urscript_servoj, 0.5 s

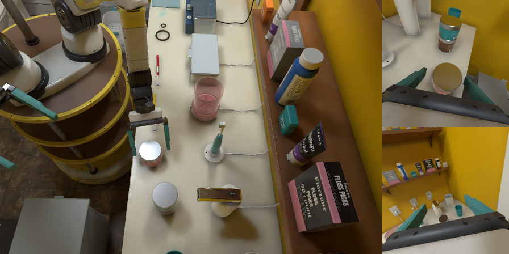R joints 12 -17 -7 135 98 34 58, 552 -201 449, 91 32 -25, 33 -95 -2, 110. L joints 1 34 3 136 152 31 -6, 588 42 62, 60 -38 -71, -54 -84 0, 110. Camera 917 -149 939, -30 36 -88, 70 71 5
servoj([0.2162, -0.3029, -0.1215, 2.3530, 1.7075, 0.5850, 1.0149]) # right
rq_move(0) # right
servoj([0.0188, 0.5865, 0.0464, 2.3718, 2.6610, 0.5357, -0.1102]) # left
rq_move(0) # left

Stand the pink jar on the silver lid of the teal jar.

servoj([0.2164, -0.3035, -0.1222, 2.3531, 1.7056, 0.5861, 1.0163]) # right
servoj([-0.0428, 0.6915, -0.0036, 2.3092, 2.6858, 0.5877, -0.1113]) # left
